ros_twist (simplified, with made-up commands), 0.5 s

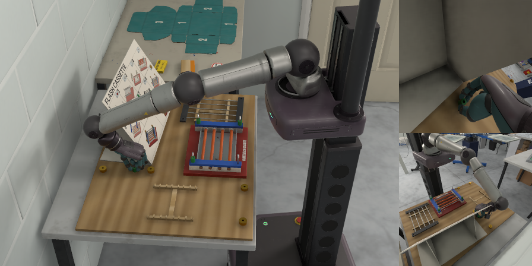R 601 -25 31, 0 0 -100, -100 -9 0, 10, tips 15 31 124, 24 55 126, 7 56 125, -10 40 66, -22 39 60. Base. Camera 482 1424 1345, -6 -77 -63, -100 9 -1

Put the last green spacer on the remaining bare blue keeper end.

twist: {linear: {x: 0.000, y: 0.000, z: 0.002}, angular: {x: 0.00, y: 0.00, z: 0.00}}
gripper: {position: 0.000}
thumb: {thumb_x: 0.003, thumb_y: 0.029, thumb_z: -0.008}
index: {index_x: -0.004, index_y: -0.016, index_z: -0.005}
middle: {middle_x: -0.002, middle_y: -0.016, middle_z: -0.007}
ring: {ring_x: 0.000, ring_y: 0.000, ring_z: -0.008}
little: {little_x: 0.002, little_y: 0.001, little_z: -0.010}
cmd_vel: {linear: {x: 0.000, y: 0.000}, angular: {z: 0.000}}
